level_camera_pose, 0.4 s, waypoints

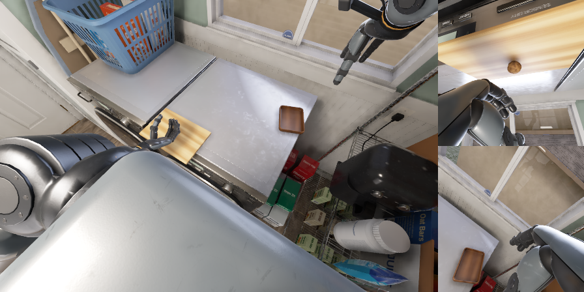R 323 271 384, 0 100 0, 55 0 84, 96, tips 17 -13 122, 29 106 123, 6 107 125, -18 107 121. L -227 532 415, 22 -39 89, -60 -78 -19, 36, tips 17 -21 123, 26 -73 125, 6 -73 124, -15 -74 121. Camera 671, -1 88 48, 100 1 0
R581568346500600500555500584096t500500500i500500500m500500500r500500500 L443633354522461589440422481036t500500500i500500500m500500500r500500500

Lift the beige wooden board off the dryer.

L426645337542453577460414469036t500501500i500501500
